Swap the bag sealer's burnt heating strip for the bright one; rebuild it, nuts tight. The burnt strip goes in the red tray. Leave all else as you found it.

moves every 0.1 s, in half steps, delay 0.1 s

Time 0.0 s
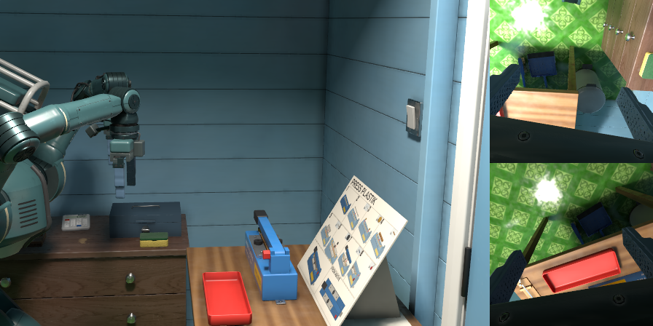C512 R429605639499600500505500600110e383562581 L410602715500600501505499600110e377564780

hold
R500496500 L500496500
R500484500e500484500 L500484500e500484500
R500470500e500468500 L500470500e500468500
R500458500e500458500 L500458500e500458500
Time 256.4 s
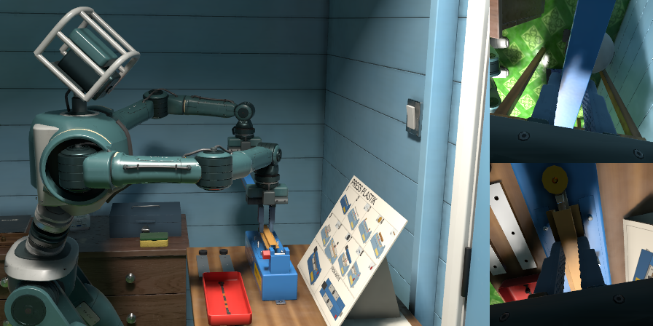C512 R515647692499600500599501512016e482587625 L501631798500600500599500510025e427572807

hold
hold
hold
R498502500
hold
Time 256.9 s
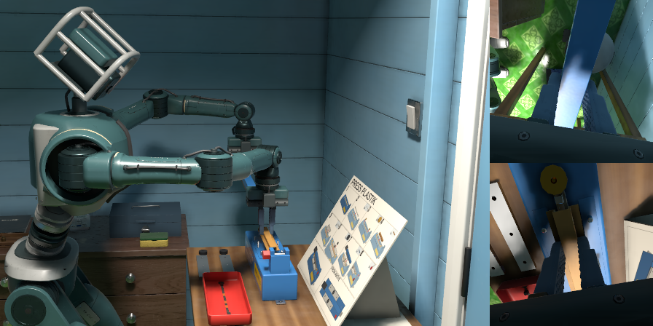C512 R516648692499600500599501512016e482588625 L501631798500600499599500510025e427572807

R498506500
R500508500
R500508500
R500508500
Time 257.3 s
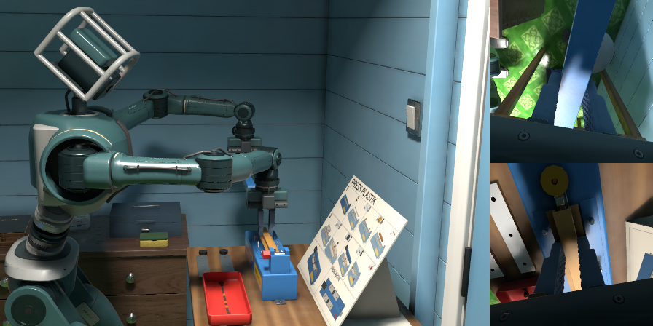C512 R515650692499600500599501512016e482588625 L501631798500600500599500510025e427572807

R500508500
R500508500
R500508500
R500510500
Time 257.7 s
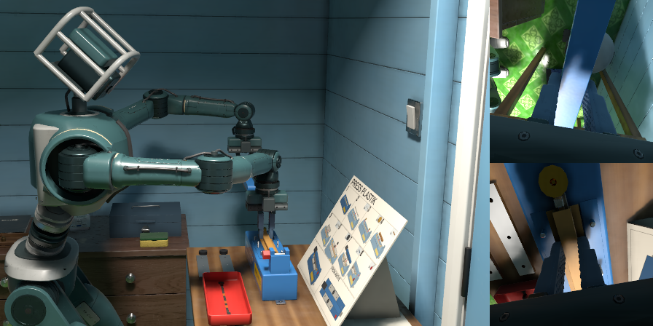C512 R515651692499600500599501512016e482589625 L501631798500600499599500510025e427572807

R500510500
R500508500
R498508500
R498508500
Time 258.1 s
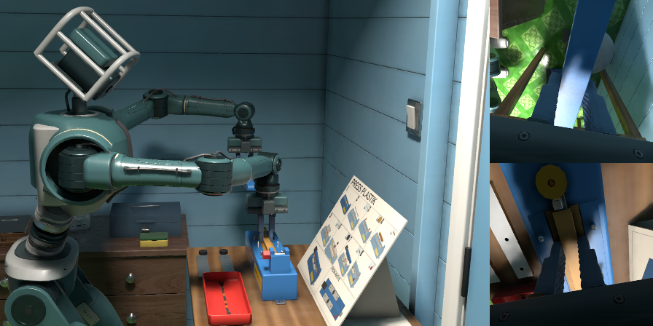C512 R515654692499600500599501512016e482590625 L501631798500600499599500510025e427572807

R500500500
hold
hold
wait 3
R500500500500500500510
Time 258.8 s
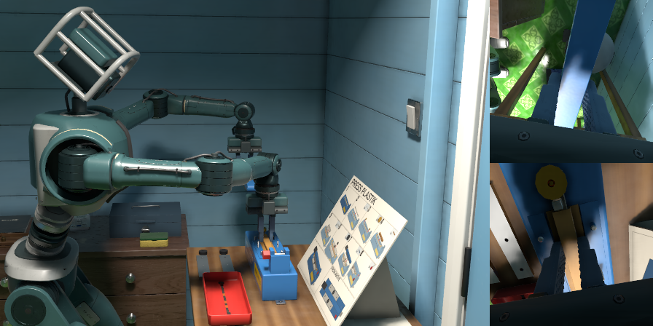C512 R515654692499600500599501512016e482591625 L501631798500600499599500510025e427572807

R498500498
hold
R500500500
hold
R500490500
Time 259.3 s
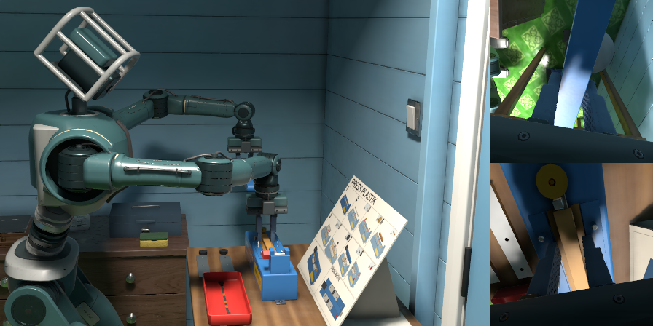C512 R515654692499600500599501512026e482591625 L501631798500600499599500510025e427572807

R498476500
R486460497
R467448495500500500518
R439460493
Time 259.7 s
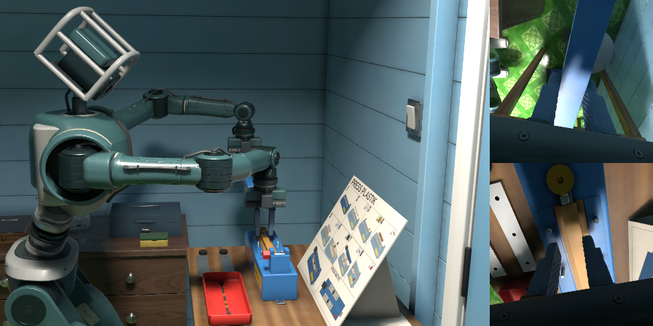C512 R513648692499600500599501512026e482588624 L501631798500600499599500510025e427572807

R413488492
R403514489
R401530489
R407540490
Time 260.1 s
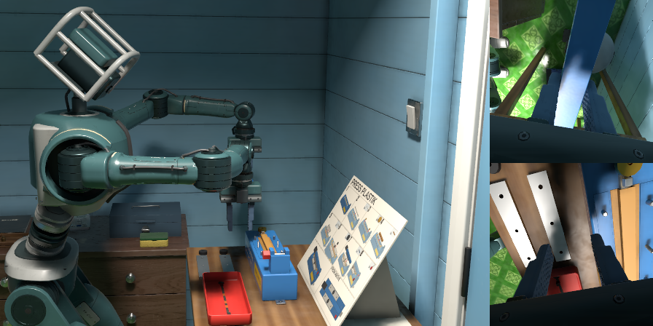C512 R497645690500600500599500512044e481586617 L501631798500600499599500510025e427572807

R413546490
R425550491
R439548493
R457544496
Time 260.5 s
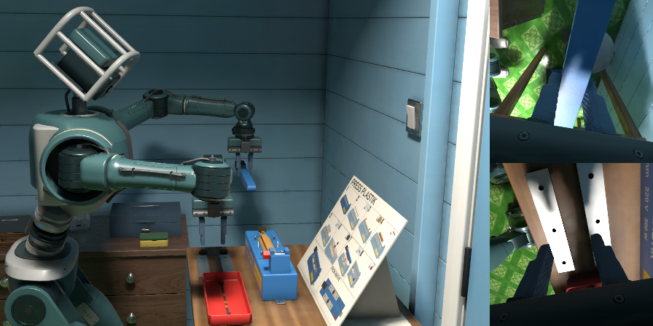C512 R477656688499600500599501512044e481591613 L501631798500600499599500510025e427572807

R474540498
R486532497
R496522498
R500512500
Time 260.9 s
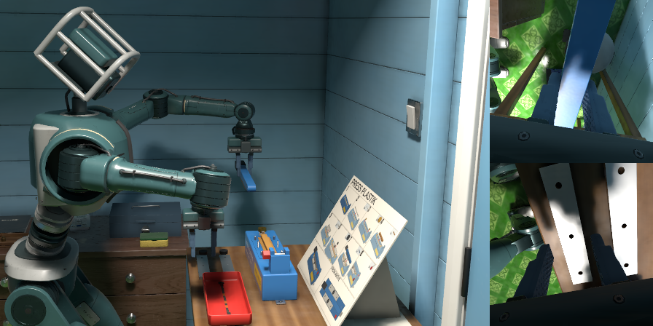C512 R472664687499600500599501512044e481595613 L501631798500600500599500510025e427572807

R500504500
hold
R500500500
hold
R500510500500502500500
R500522500
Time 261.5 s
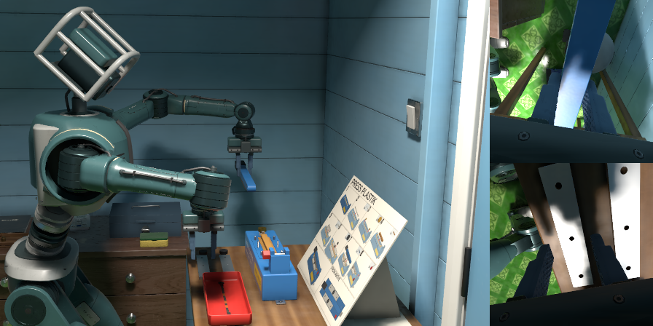C512 R472665688499600500599501512044e481596613 L501631798500600499599500510025e427572807

R500528500
R500526500
R500518500
hold
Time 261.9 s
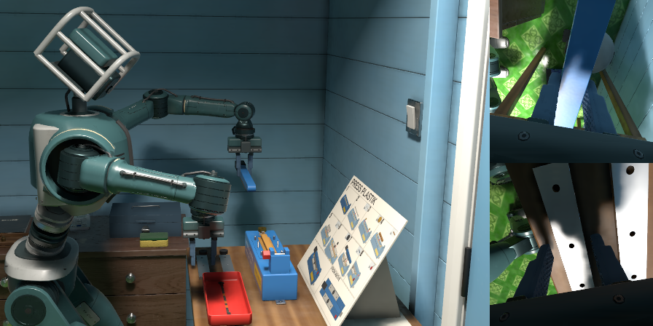C512 R472670688499600500599501511044e480599614 L501631798500600499599500510025e427572807

R500502500
R500500500500500498460
R500500500500500498460
R500500500500500500461
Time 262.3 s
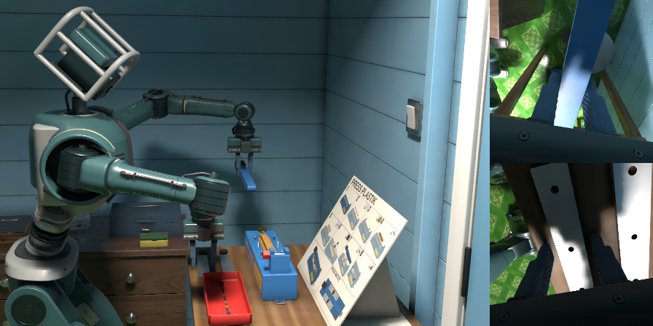C512 R472671688499600500599501511043e480600614 L501631798500600499599500510025e427572807

hold
hold
hold
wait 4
R502486498
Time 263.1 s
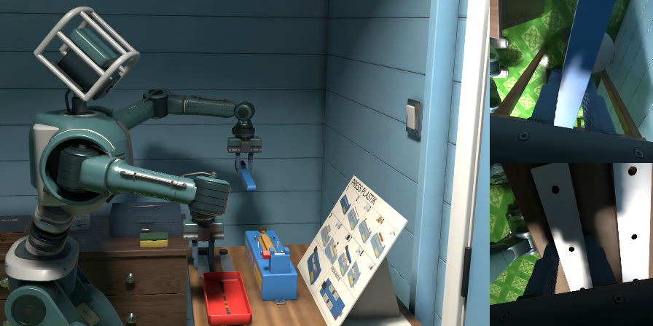C512 R472671688500600500599500511031e480600614 L501631798500600499599500510025e427572807

R508472497
R526454498
R546442496
R564434494
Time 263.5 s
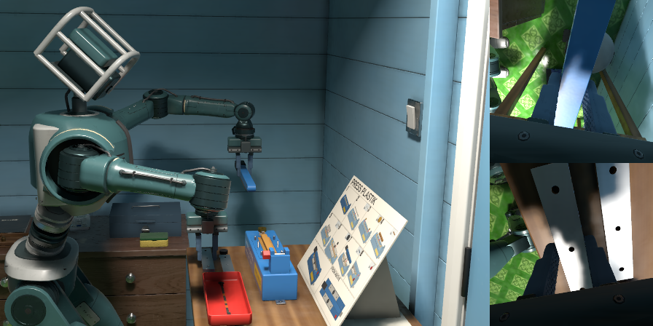C512 R476664687499600500599501511031e480597613 L501631798500600499599500510025e427572807

R574432493
R580432491
R583436491
R588442492e501468506
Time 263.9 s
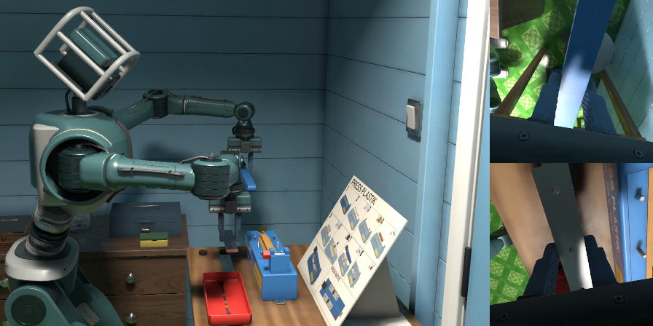C512 R492649685499600500599501511031e481589611 L501631798500600500599500510025e427572807

R590446492e501468514
R590456492
R587470490500500498500
R578498491
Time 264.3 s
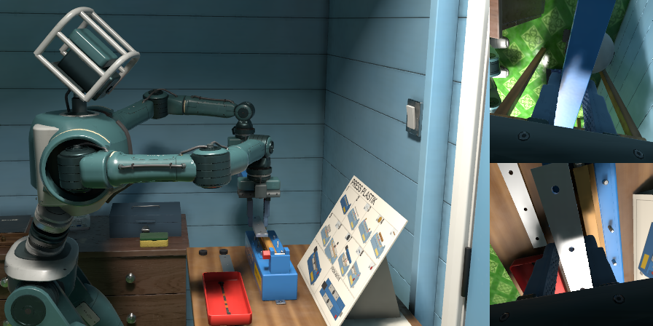C512 R510640684499600500599501511031e481583614 L501631798500600500599500510025e427572807

R562524492
R536540497
R516540499
R504532500
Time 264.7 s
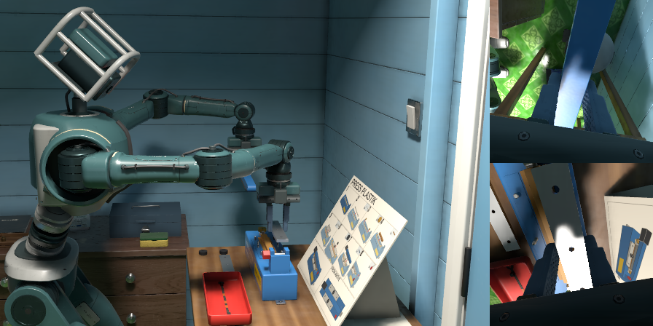C512 R523644683499600500599501511031e482585620 L501631798500600500599500510025e427572807

R500520500
R500510500
hold
hold
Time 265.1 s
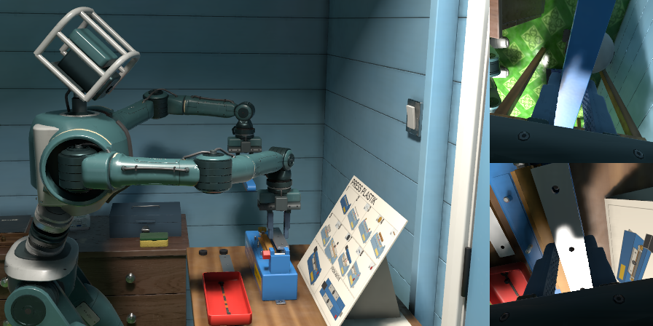C512 R523648683500600500599500511031e482588620 L501631798500600499599500510025e427572807

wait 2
R498500500
R498502500
R500506500
R500508500
R500508500
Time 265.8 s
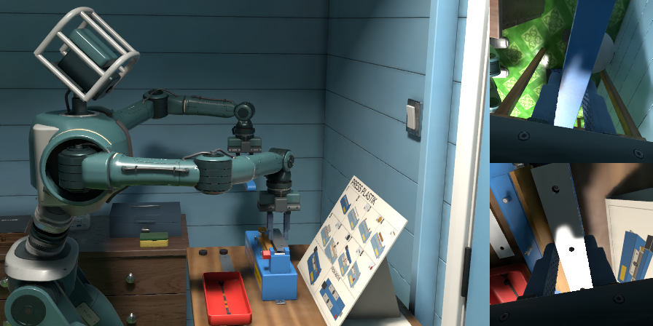C512 R523649683500600500599500511031e482588620 L501631798500600499599500510025e427572807

R500506500
R500506500
R500506500
R500506500
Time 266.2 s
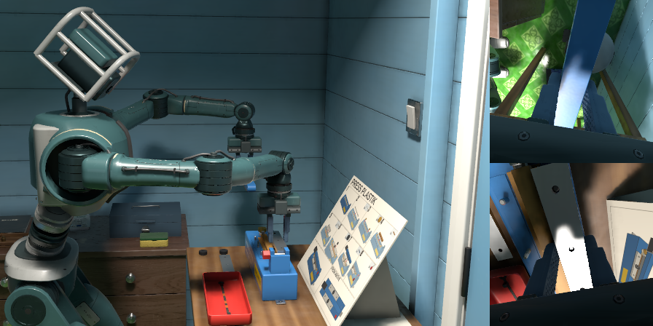C512 R523651683500600500599500511031e482589620 L501631798500600499599500510025e427572807

R500506500
R500508500
R498506500
hold
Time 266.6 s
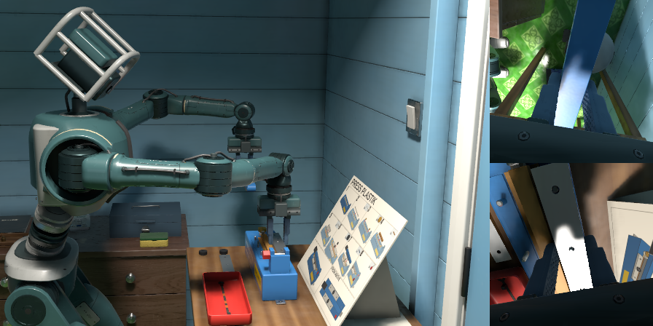C512 R523652683500600500599500511031e482590620 L501631798500600500599500510025e427572807

hold
R500500500
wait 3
R500500500500500500510
R500500500500500500507
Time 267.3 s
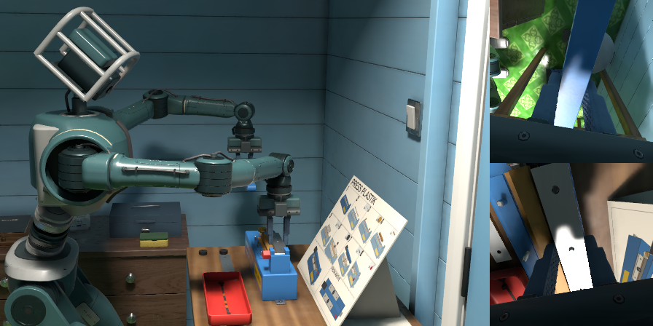C512 R523652683500600500599500511031e482590620 L501631798500600499599500510025e427572807

hold
hold
hold
R500492500
R498482500
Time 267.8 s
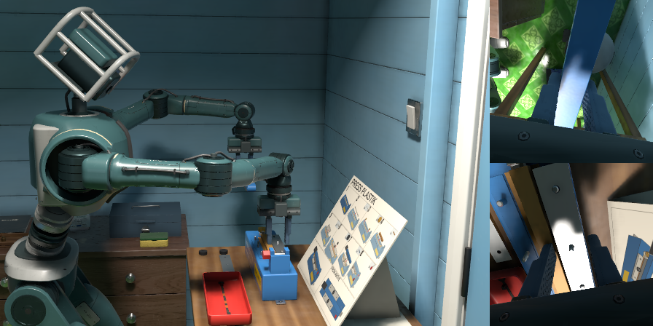C512 R523652683500600500599501511038e482590620 L501631798500600499599500510025e427572807

R482466502
R464454505500500500506
R439460510
R415478516
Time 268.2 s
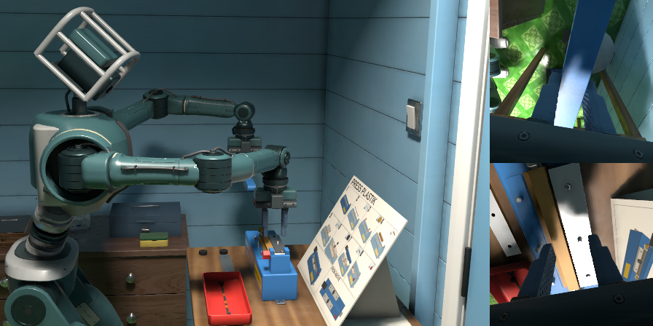C512 R520646683500600500599500511043e482586618 L501631798500600499599500510025e427572807

R405502517
R407520516
R417540513500498502500
R431556512
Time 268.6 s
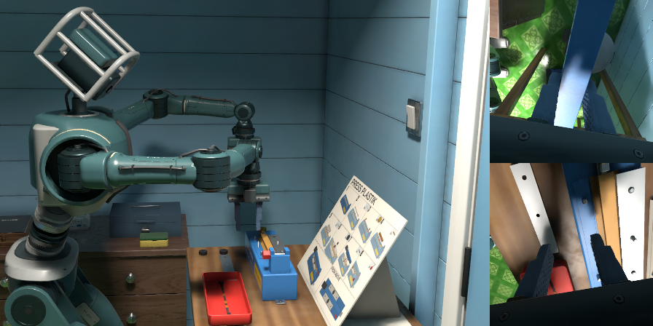C512 R500644687500600500599500511044e481585614 L501631798500600499599500510025e427572807

R451564510
R470562507
R484554503
R492544501
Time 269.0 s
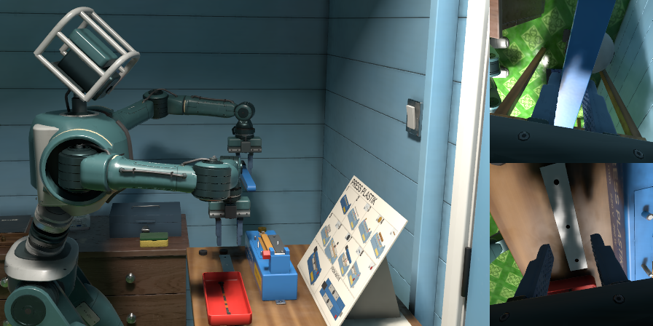C512 R489657689500600500599500512044e481592614 L501631798500600500599500510025e427572807

R498532498
R500520500
R500510500
hold
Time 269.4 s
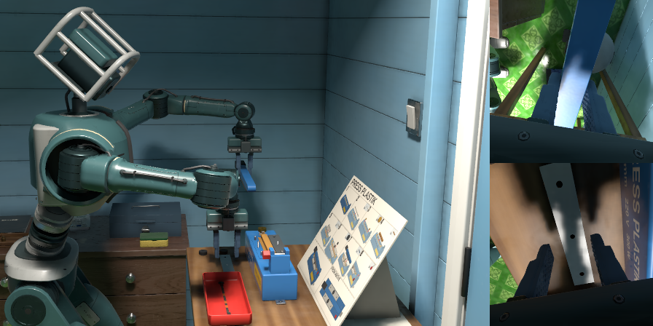C512 R488664689499600500599501512044e481596615 L501631798500600500599500510025e427572807

hold
R502512500
R502526500
R502528500
